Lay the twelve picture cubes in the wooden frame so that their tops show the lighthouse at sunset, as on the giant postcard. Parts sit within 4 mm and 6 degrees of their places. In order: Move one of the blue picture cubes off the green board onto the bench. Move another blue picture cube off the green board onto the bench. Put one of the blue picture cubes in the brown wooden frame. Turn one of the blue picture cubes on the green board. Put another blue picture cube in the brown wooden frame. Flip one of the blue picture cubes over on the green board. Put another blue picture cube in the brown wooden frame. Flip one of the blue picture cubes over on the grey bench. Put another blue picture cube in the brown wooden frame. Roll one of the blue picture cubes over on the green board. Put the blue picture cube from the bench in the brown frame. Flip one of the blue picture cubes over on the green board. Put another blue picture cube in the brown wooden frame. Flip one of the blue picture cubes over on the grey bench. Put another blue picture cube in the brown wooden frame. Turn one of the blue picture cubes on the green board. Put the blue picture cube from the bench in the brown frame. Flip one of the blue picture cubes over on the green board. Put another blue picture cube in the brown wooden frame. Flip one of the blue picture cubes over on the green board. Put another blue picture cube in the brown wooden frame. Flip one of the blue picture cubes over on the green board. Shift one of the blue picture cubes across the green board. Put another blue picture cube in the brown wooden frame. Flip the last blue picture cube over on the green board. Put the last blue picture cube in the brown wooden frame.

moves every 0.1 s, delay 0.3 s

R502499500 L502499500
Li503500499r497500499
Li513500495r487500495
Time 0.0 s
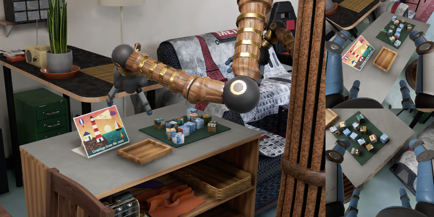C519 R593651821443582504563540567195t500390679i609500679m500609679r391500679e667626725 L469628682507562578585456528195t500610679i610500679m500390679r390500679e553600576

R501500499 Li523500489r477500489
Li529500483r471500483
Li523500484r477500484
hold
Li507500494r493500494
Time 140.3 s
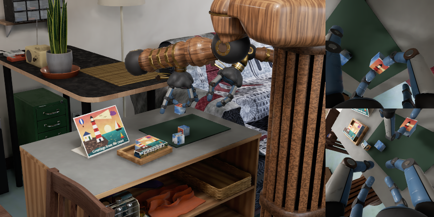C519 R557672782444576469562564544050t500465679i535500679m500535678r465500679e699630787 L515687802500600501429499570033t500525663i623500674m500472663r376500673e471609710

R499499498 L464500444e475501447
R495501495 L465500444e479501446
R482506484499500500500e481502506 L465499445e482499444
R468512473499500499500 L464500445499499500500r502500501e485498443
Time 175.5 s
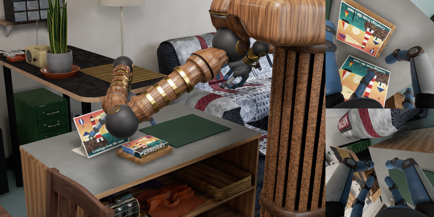C519 R574663832448571548466535413050t500465679i535500679m500535678r465500678e714601792 L454678706494599508539510409046t500533662i639500663m500467663r362500665e463627597

L495485491496511505500r495500496
L498494495498505502500t500506503i501500500
L500498498t500501500
Lr495500496
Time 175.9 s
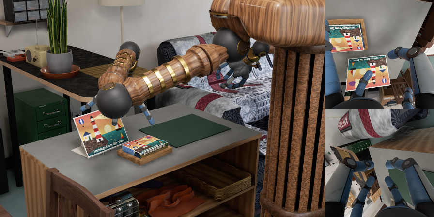C519 R574663832448571548466535413050t500465679i535500679m500535678r465500678e714601792 L448662695477597506496505400072t500545677i645500658m500453677r363500666e459609588

Lr495500496
Lr495500496
Lr497500497
L502499499
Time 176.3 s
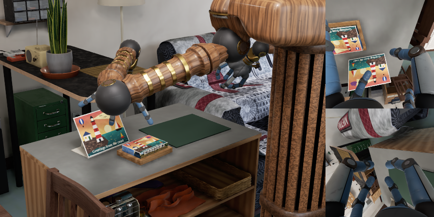C519 R574663833448571548466535413050t500465679i535500679m500535678r465500678e714601792 L447660694475597506491504400080t500550679i646500657m500450679r359500662e459606587

hold
L502499499
hold
hold
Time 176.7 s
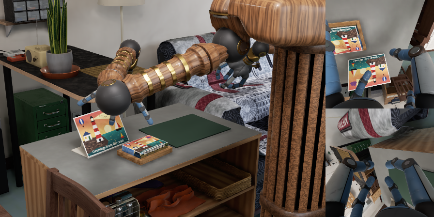C519 R574663833448571548466535413050t500465679i535500679m500535678r465500678e714601792 L447660694475597506491503400080t500550679i646500658m500450679r355500659e459606587

hold
hold
hold
hold
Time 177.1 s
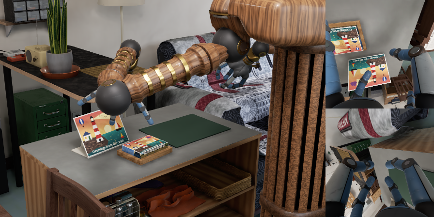C519 R574663833448571548466535413050t500465679i535500679m500535678r465500678e714601792 L447660694475597506491504400080t500550679i646500658m500450679r354500658e459606587

hold
hold
hold
hold
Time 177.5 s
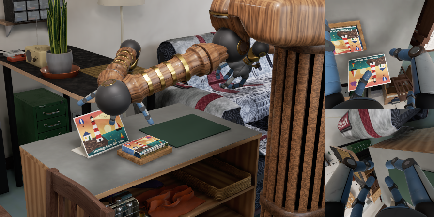C519 R574663833448571548466535413050t500465679i535500679m500535678r465500678e714601792 L447660694476597506491503400080t500550679i646500658m500450679r354500658e459606587

done
